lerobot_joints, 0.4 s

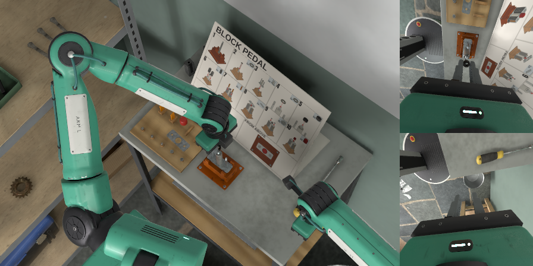R joints 122 41 -110 127 -69 77 -11, 426 -145 203, -1 1 -100, 100 0 -1, 29. L joints -44 142 47 125 115 -63 154, 454 184 179, 0 0 -100, 100 -5 0, 16. Torso joints 605. Base. Camera -24 -319 1857, 26 31 -91, 65 -75 -7
{"right_j1.pos": 121.7, "right_j2.pos": 41.3, "right_j3.pos": -110.0, "right_j4.pos": 127.2, "right_j5.pos": -69.3, "right_j6.pos": 77.5, "right_j7.pos": -10.7, "right_grip.pos": 26, "left_j1.pos": -44.0, "left_j2.pos": 141.9, "left_j3.pos": 46.7, "left_j4.pos": 125.2, "left_j5.pos": 114.7, "left_j6.pos": -63.1, "left_j7.pos": 154.4, "left_grip.pos": 14, "t1.pos": 605.2, "forward.pos": 0.0, "left.pos": 0.0, "turn_left.pos": 0.0}

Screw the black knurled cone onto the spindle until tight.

{"right_j1.pos": 121.7, "right_j2.pos": 41.4, "right_j3.pos": -110.0, "right_j4.pos": 127.2, "right_j5.pos": -69.3, "right_j6.pos": 77.5, "right_j7.pos": -10.7, "right_grip.pos": 26, "left_j1.pos": -44.2, "left_j2.pos": 141.9, "left_j3.pos": 46.4, "left_j4.pos": 125.2, "left_j5.pos": 114.4, "left_j6.pos": -62.7, "left_j7.pos": 154.5, "left_grip.pos": 0, "t1.pos": 605.3, "forward.pos": 0.2, "left.pos": 0.1, "turn_left.pos": 0.0}
